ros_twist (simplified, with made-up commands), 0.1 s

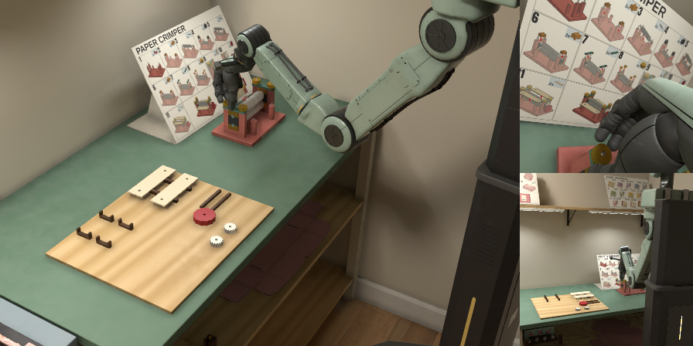R 752 -91 122, 0 0 -100, 90 -44 0, 28, tips 19 33 149, 31 80 150, 8 80 150, -13 49 80. Base. Camera -439 1326 1099, 50 -67 -55, -79 -62 3

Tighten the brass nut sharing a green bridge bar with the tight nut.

twist: {linear: {x: 0.000, y: 0.000, z: 0.000}, angular: {x: 0.00, y: 0.00, z: 0.00}}
gripper: {position: 0.020}
thumb: {thumb_x: -0.001, thumb_y: 0.038, thumb_z: 0.000}
index: {index_x: 0.000, index_y: -0.030, index_z: 0.000}
middle: {middle_x: 0.000, middle_y: -0.030, middle_z: 0.000}
ring: {ring_x: 0.000, ring_y: 0.000, ring_z: 0.000}
cmd_vel: {linear: {x: 0.000, y: 0.000}, angular: {z: 0.00}}
